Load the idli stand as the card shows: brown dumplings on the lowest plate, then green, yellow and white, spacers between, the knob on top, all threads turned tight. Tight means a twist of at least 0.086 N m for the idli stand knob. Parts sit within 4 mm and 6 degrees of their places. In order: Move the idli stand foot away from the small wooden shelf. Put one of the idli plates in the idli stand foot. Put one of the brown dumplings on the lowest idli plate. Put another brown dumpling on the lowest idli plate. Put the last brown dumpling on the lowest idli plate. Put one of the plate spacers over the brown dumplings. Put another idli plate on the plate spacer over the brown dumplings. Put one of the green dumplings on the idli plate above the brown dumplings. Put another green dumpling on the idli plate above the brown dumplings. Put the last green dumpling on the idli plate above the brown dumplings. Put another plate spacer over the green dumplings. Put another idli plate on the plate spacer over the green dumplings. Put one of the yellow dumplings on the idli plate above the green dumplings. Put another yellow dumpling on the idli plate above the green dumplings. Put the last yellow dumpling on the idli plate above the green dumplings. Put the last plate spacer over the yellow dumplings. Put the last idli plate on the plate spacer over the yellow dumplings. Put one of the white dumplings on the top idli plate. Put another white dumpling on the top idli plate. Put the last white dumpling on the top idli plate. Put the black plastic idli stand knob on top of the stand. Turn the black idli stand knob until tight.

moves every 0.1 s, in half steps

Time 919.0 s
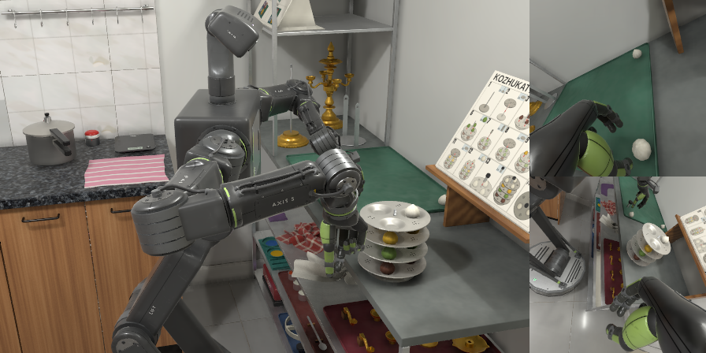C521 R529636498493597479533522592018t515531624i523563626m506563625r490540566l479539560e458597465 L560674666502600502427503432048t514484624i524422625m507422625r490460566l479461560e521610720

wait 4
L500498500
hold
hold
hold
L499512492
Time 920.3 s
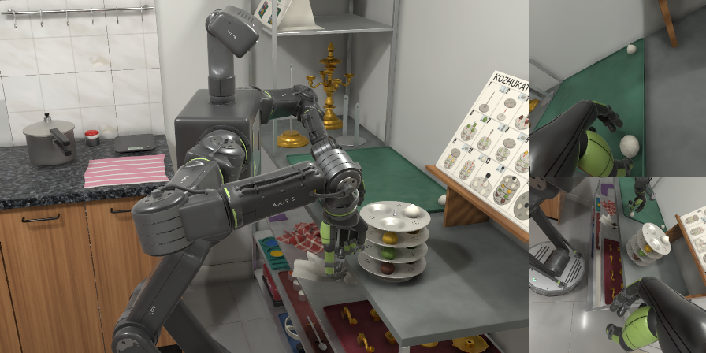C521 R529636498493597479533522592018t515531624i523563626m506563625r490540566l479539560e458597465 L561682662502600502427503432048t514484624i524422625m507422625r490460566l479461560e525615716

L504524505500500500500
L502512506
L499506503
L498504501
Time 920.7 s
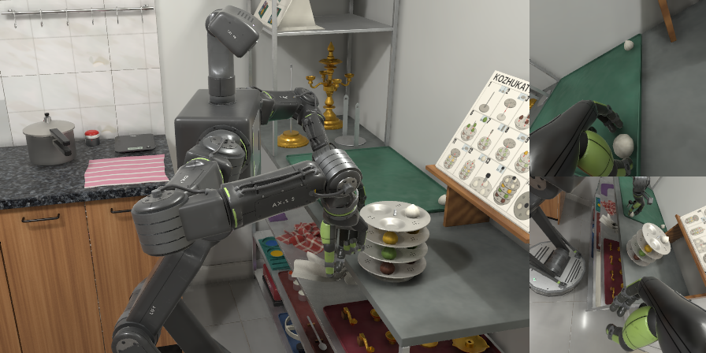C521 R529636498493597479533522592018t515531624i523563626m506563625r490540566l479539560e458597465 L561686663502600502427503432048t514484624i524422625m507422625r490460566l479461560e525616716

hold
hold
Lt501494500i500504500m500504500
hold
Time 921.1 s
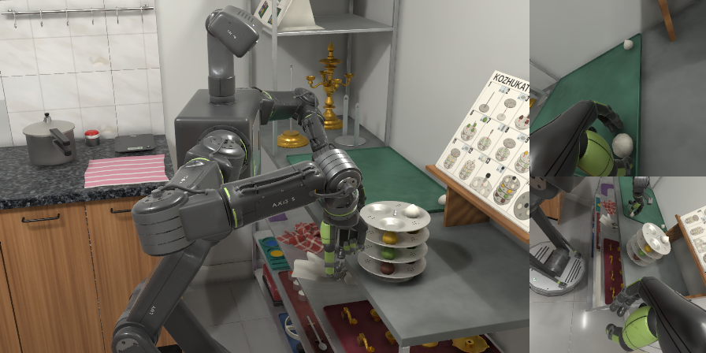C521 R529636498493597479533522592018t515531624i523563626m506563625r490540566l479539560e458597465 L561686663502600502427503432043t515482624i524423625m507424625r490460566l479461560e525617716

Li500505500m500504500
Lt500496500i500504500m500504500
Lt500497500i500504500m500504500
Lt500497500i500504500m500504500
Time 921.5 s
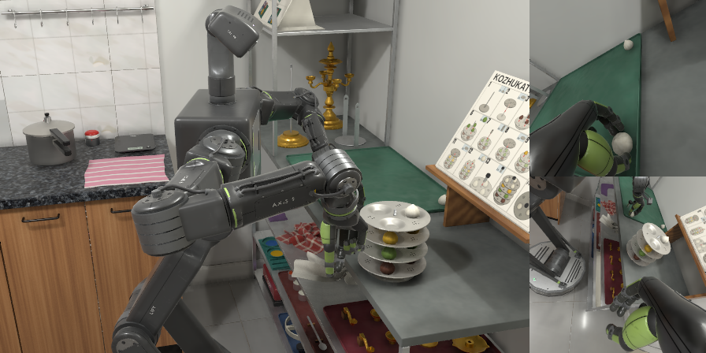C521 R529636498493597479533522592018t515531624i523563626m506563625r490540566l479539560e458597465 L561686663502600502427503432033t515477624i524429625m507429625r490460566l479461560e525617716

Lt500497500i500504500m500504500
Lt500497500i500504500m500504500
Lt500501500i500503500m500499500
Li500503500
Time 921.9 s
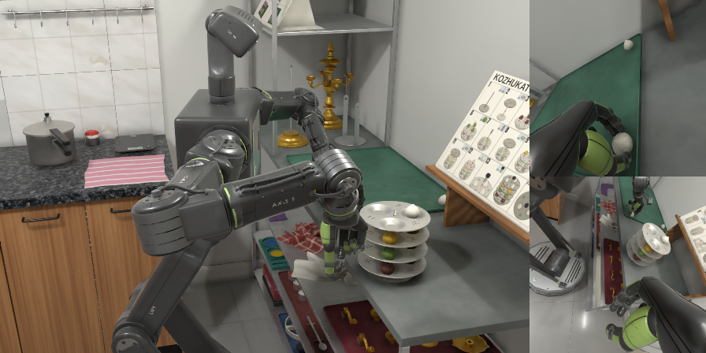C521 R529636498493597479533522592018t515531624i523563626m506563625r490540566l479539560e458597465 L561686663502600502427503432031t515477624i524433625m507430625r490460566l479461560e525616716

Li500504500
hold
Lt500497500i500499500m500501500
Lt500492499i499501500m499503500r500500498l500500498
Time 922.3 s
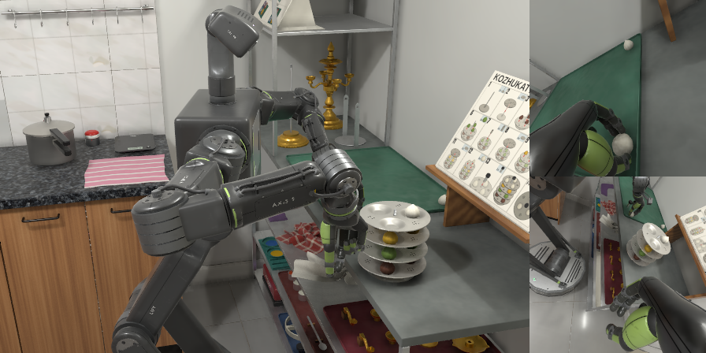C521 R529636498493597479533522592018t515531624i523563626m506563625r490540566l479539560e458597465 L561686663502600502427503432031t515478624i524434625m507429625r490460566l479461560e525616716

Lt500493499i499500500r500500497
L498502501i500503499l501500497
Lt501495499i500505499m500503499r500500497
L499504503t501494499m500504499r500500497l501500497
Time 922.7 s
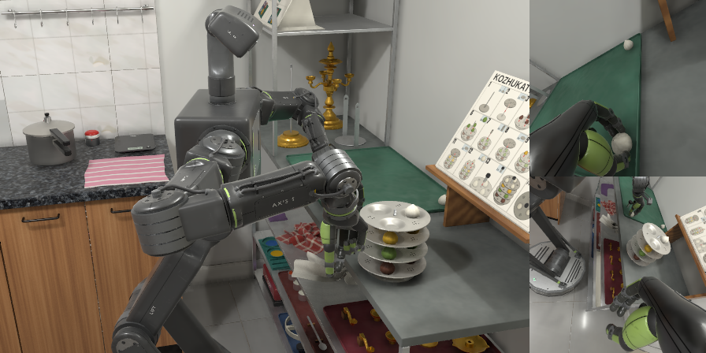C521 R529636498493597479533522592018t515531624i523563626m506563625r490540566l479539560e458597465 L562686663502600502427503432027t515475624i524435625m506431625r491460562l479461556e525617716

L499504503t501493499
Lt501492498i499504499m500504499r500500497l500500498
Lt501490498i499505499l500500498
Lm500504499r499500497l500500498
Lt501490498i499506499m500505499r499499498l500499498
L498500501i499506498
L498486501
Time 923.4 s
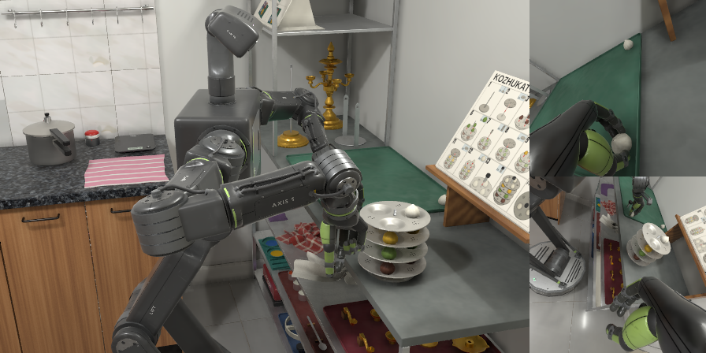C521 R529636498493597479533522592018t515531624i523563626m506563625r490540566l479539560e458597465 L561686663502600502427503432024t515473624i524436625m506433625r490460558l479460552e525617716

L500466500t501490498r500499499l500499499
L506438493500504500500e503472503
L512420480500508500500e514466497
L522418462500518500500t501490498i499506499m500504499r500499499l500499499e525464488
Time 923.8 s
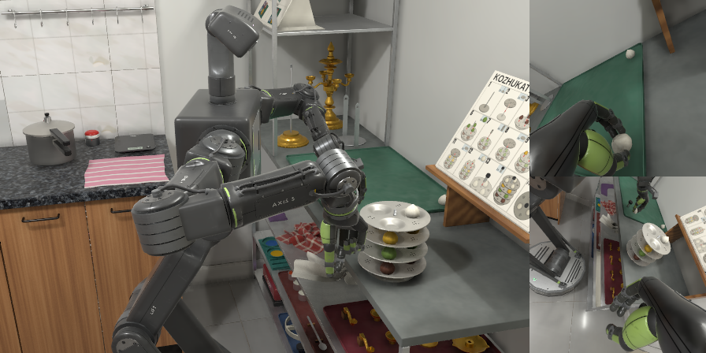C521 R529636498493597479533522592018t515531624i523563626m506563625r490540566l479539560e458597465 L562677661502600502426503433023t515473624i523436625m506433625r490459557l478459552e526612716

L530422445500528500500
L537426436500532500500
L539430434500532500500
L535432431500532500500
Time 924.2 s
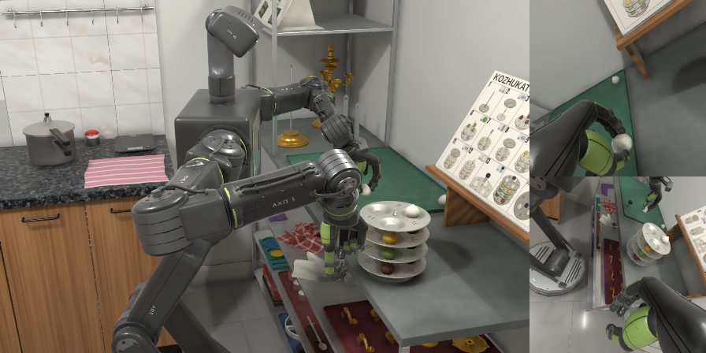C521 R529636498493597479533522592018t515531624i523563626m506563625r490540566l479539560e458596465 L570659648502600502413503452023t515472624i523436625m506433625r490458556l478458551e534605710

L530434428498532501500
L522440425498534501500t500489497i499507498m500505498r500499500e537464458
L516444419499534498500
L507450412499532498500
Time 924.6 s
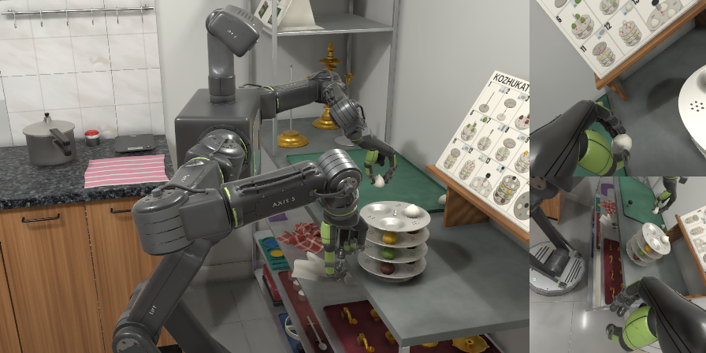C521 R529636498493597479533522592018t515531624i523563626m506563625r490540566l479539560e457596465 L576646631503600501403503475022t514472624i523436625m506434625r490457556l478458551e543598701

L496458407498532501500
L487464406498532501500
L479472407499530498500e535478435
L474478409499528498500
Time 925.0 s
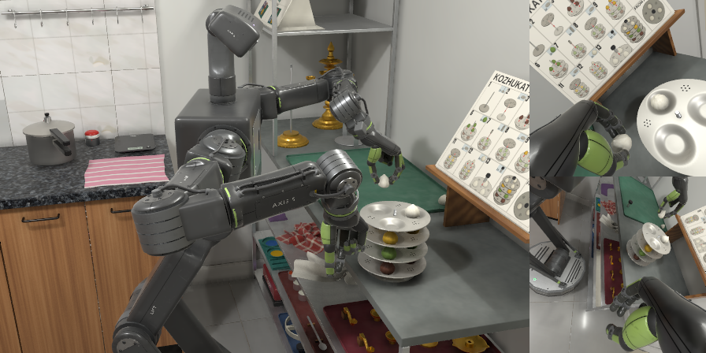C521 R529637498493597479533522592018t515531624i523563626m506563625r490540566l479539560e457596465 L574639610503600501400503498022t514472624i523437625m506434625r490457556l478458551e552594687

L473484418500524500500
L479488440498518501500
L483494462498512501500
L489498483t502489498m500505499
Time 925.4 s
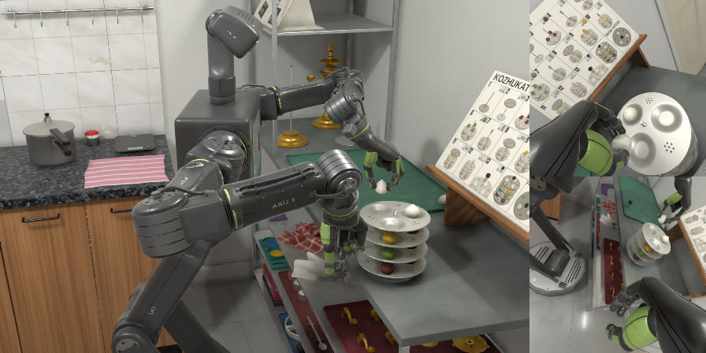C521 R529637498493597479533522592018t515531624i523563626m506563625r490540566l479539560e458597465 L569636596502600500401502512022t514472624i523437625m506434625r490457556l478458551e556592676

hold
hold
hold
hold
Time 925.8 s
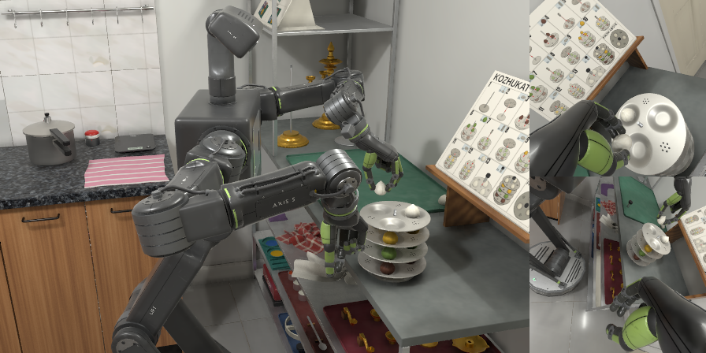C521 R529636498493597479533522592018t515531624i523563626m506563625r490540566l479539560e458597465 L569637595502600500401502512022t515472624i523437625m507434625r490457556l478458551e556593675

hold
L497512499
L497530497499500498500
L497544497
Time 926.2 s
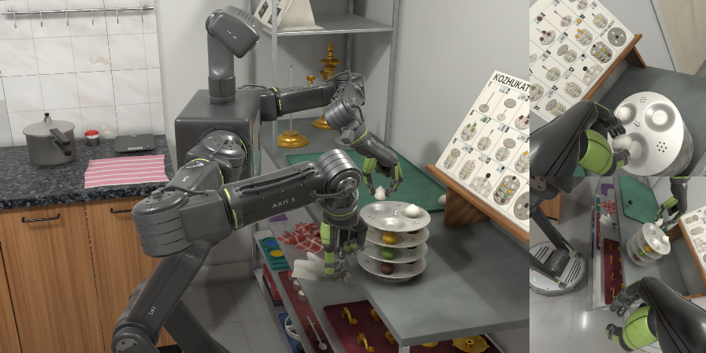C521 R529636498493597479533522592018t515531624i523563626m506563625r490540566l479539560e458597465 L569641594503600500401503512022t515472624i523437625m507434625r490457556l478458551e556594674

L497548499e504522499
L498542501
L497532503
L497518503
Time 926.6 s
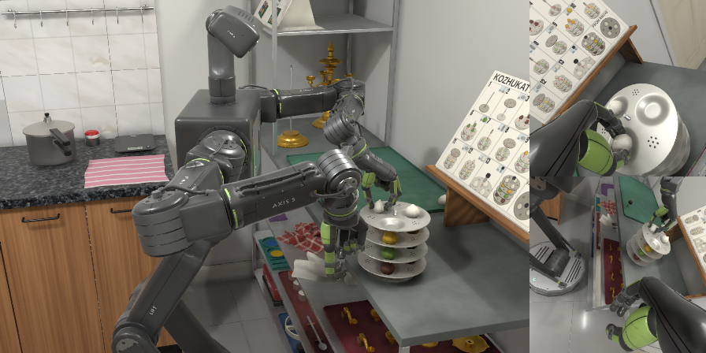C521 R529637498493597479533522592018t515531624i523563626m506563625r490540566l479539560e458597465 L569649594503600500401503513022t515472624i523437625m507434625r490457556l478458551e557599674

Lt501492498i500505499m500503499
Lt500497500i500502500m500501500
Lt500501500i500499500m500499500
Lt500503500i499497500m500497500
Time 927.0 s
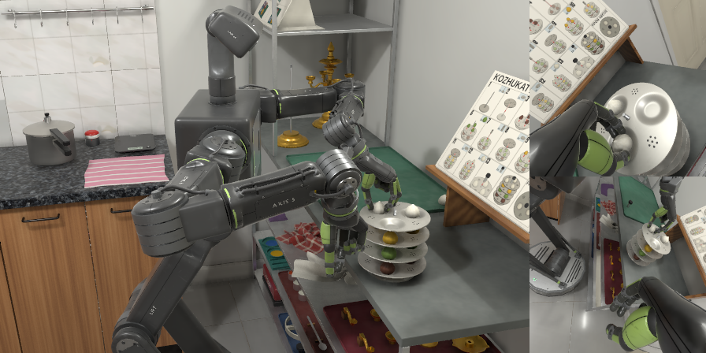C521 R529637498493597479533522592018t515531624i523563626m506563625r490540566l479539560e457597465 L569650594503600500401503512024t515473625i524436626m507433625r490457556l478458551e557600674

hold
Lm500499500
Lt500502500i500498500m500498500
L499494503t500503500
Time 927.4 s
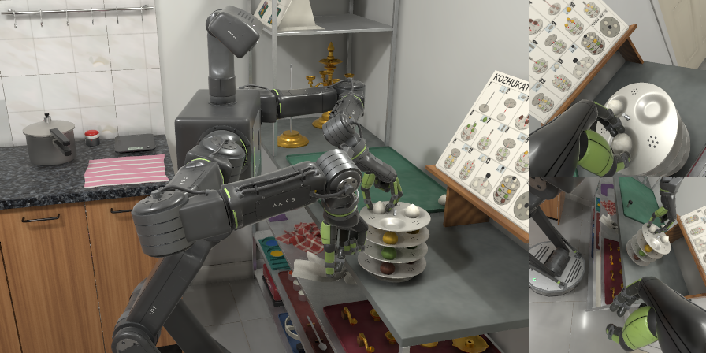C521 R529637498493597479533522592018t515531624i523563626m506563625r490540566l479539560e458597465 L569650594503600500401503512029t515475624i523433626m507430625r490457556l478458551e557600674

L499492503t500507500i500494500m500495500r500501501l500501501
L499490503r500502504
L496488501t500503500i501495500r500501504l501502505
Lr500501507l501501503
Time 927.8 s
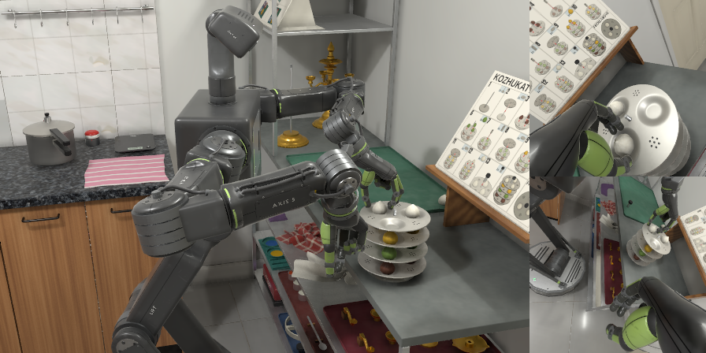C521 R529636498493597479533522592018t515531624i523563626m506563625r490540566l479539560e458597465 L568648594503600500401503512040t515481624i523427626m507426625r490459560l478460554e557599674

Ll501501506
L499498503r500501505
Lr500500502l500501504
Lr500500502l500500502
Ll500500501
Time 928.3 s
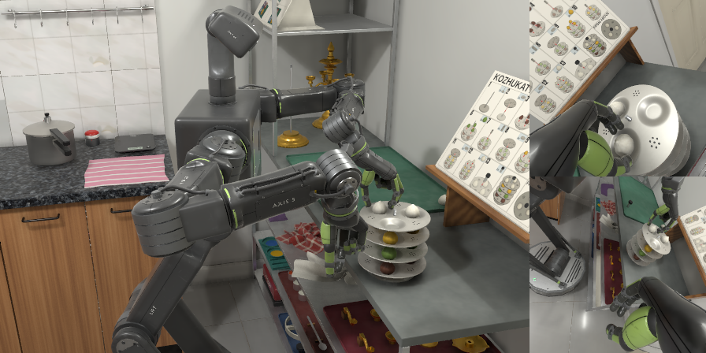C521 R529636498493597479533522592018t515531624i523563626m506563625r490540566l479539560e458597465 L569648594503600500401503512040t515481625i524426626m507426625r490460566l479461559e557599674

hold
L497498503
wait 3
L499480503
L498462507t500504500i500496500m500496500
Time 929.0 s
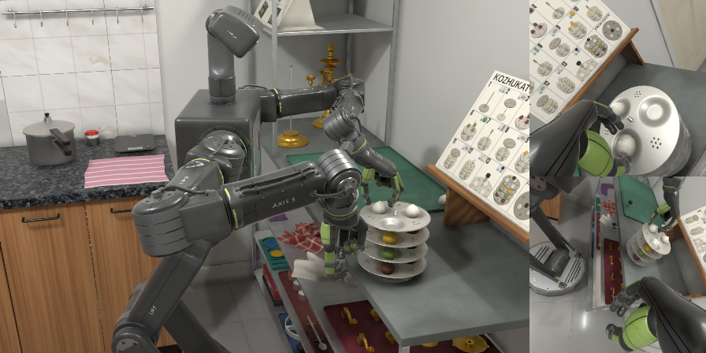C521 R529637498493597479533522592018t515531624i523563626m506563625r490540566l479539560e458597465 L569645594503600500401503512040t515481625i524426626m507426625r490460566l479461559e557598674

L501450530
L505450556
L508470583e464484585
L511492601502500499500
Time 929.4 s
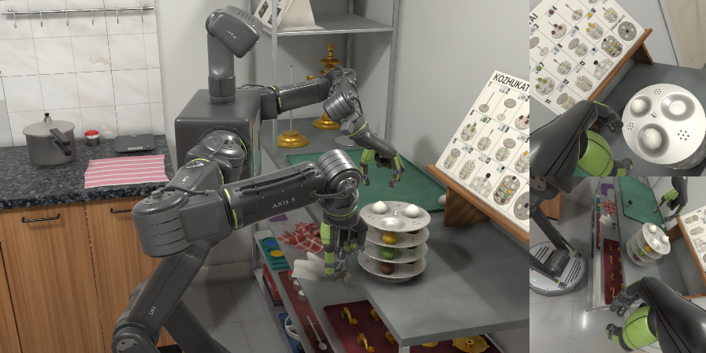C521 R529636498493598479533522592018t515531624i523563626m506563625r490540566l479539560e458596465 L570638607503600500401503512048t514485625i524422626m507422625r490460566l479461559e552594685

L511502607
L511504607502498499500
L511504605
L511502605
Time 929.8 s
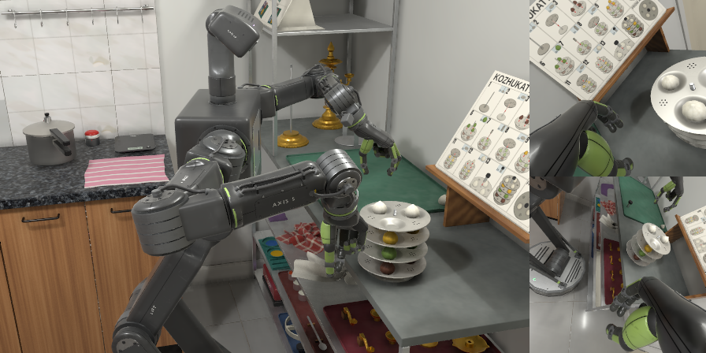C521 R529636498493597479533522592018t515531624i523563626m506563625r490540566l479539560e457596465 L573639627504600501401504512048t514485625i524422626m507422625r490460566l479461559e538597707

L513502605503500501500
L513504606e408506566
L515506606502498499500e406504558
L520506606
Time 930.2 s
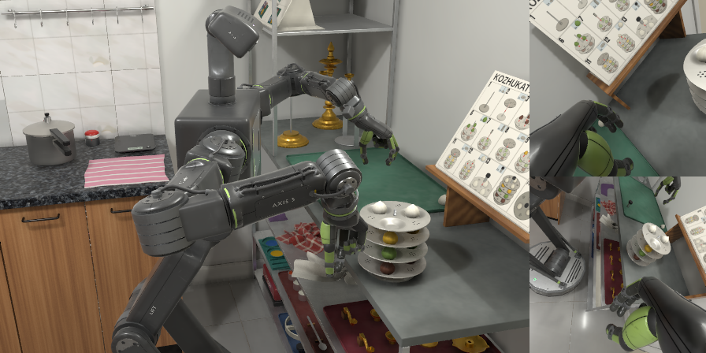C521 R529636498493597479533522592018t515531624i523563626m506563625r490540566l479539560e458597465 L577640653504600503401503511048t514485625i524422626m507422625r490460566l479461559e518599722

L526510601502498499500
L536516598
L546524592504498499500
L554528584
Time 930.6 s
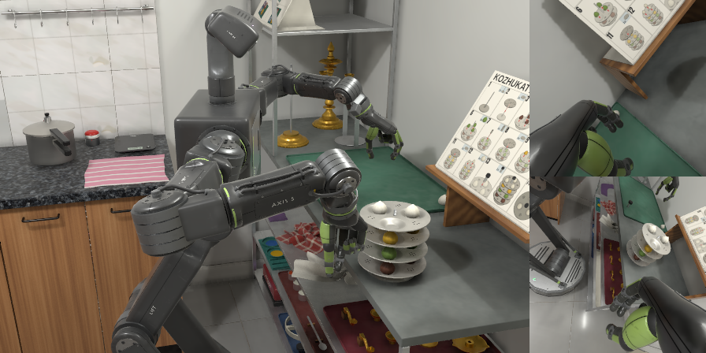C521 R529636498493597479533522592018t515531624i523563626m506563625r490540566l479539560e458597465 L586644673504600505401503510048t514485625i524422626m507422625r490460566l479461559e505601728

L565534574504502499500
L572538564504506499500
L580542551502514499500
L584546540501524497500
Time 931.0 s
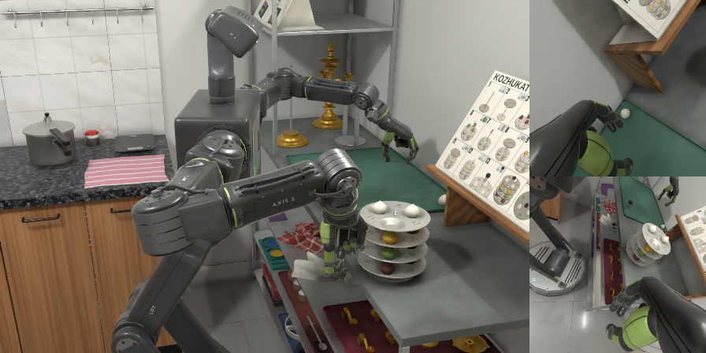C521 R529636498493597479533522592018t515531624i523563626m506563625r490540566l479539560e458597465 L602653686504600506402503518048t514485624i524422626m507422625r490460566l479461559e508603726

L588548528503526497500e557510476
L589548519503526497500e569510467
L591548508501526497500
L591550501501524497500
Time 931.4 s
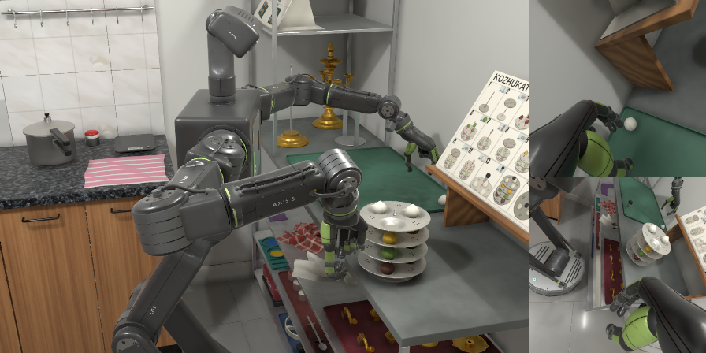C521 R529636498493597479533522592018t515531624i523563626m506563625r490540566l479539560e458597465 L621664690506600506407503536048t514485625i524422626m507422625r490460566l479461559e522606719

L586546495503522497500
L580542491503518497500
L560532490502514499500
L539520489500510500500
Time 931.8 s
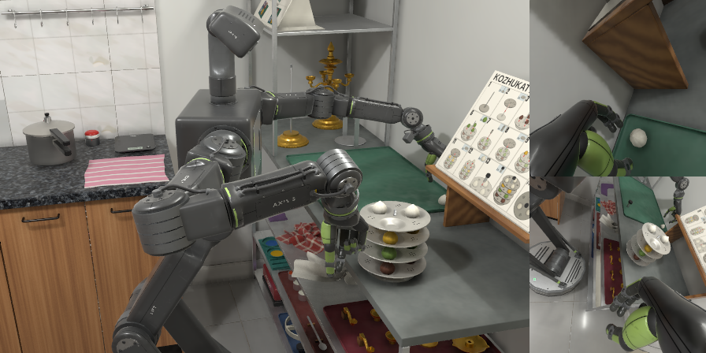C521 R529636498493597479533522592018t515531624i523563626m506563625r490540566l479539560e457597465 L637673689507600507412503547048t514485625i524422626m507422625r490460566l479461559e538613706

L519508493
hold
hold
hold
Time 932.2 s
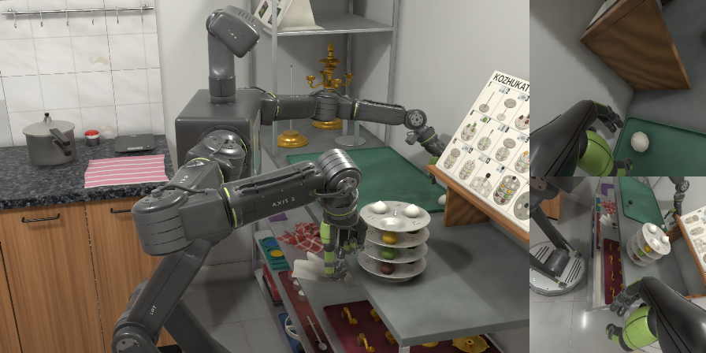C521 R529636498493597479533522592018t515531624i523563626m506563625r490540566l479539560e457596465 L638674689507599507413503548048t514485625i524422626m507422625r490460566l479461559e540614703

hold
L499498498
L499498496
L499498496
hold
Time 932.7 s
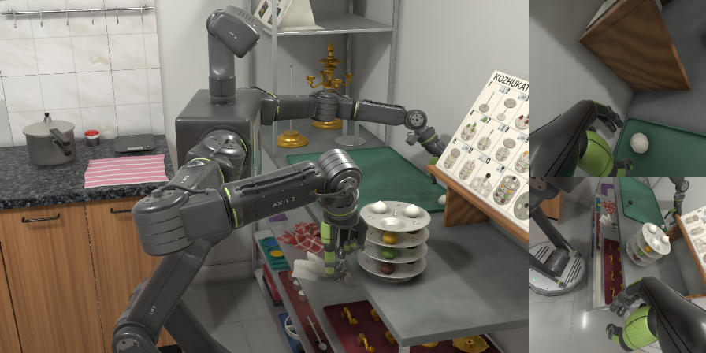C521 R529636498493597479533522592018t515531624i523563626m506563625r490540566l479539560e457597465 L638674688507599507413503548048t514485625i524422626m507422625r490460566l479461559e540614703

hold
hold
L498510494
L498524488502500499500
L499538487
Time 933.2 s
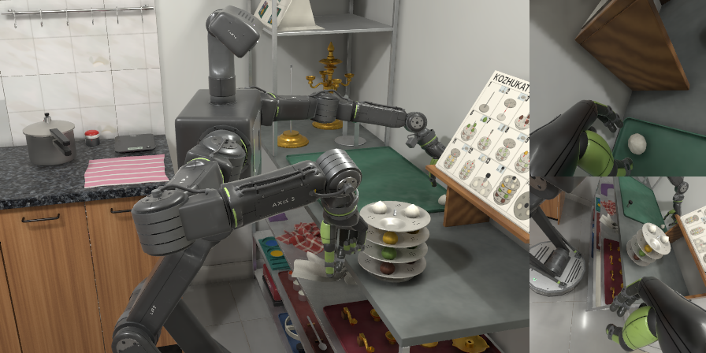C521 R529636498493597479533522592018t515531624i523563626m506563625r490540566l479539560e457597465 L638676687508599507413503548048t514485625i524422626m507422625r490460566l479461559e541615702

L498544490
L498540494
L497530499t501494500i500506500m500505500
L498516501
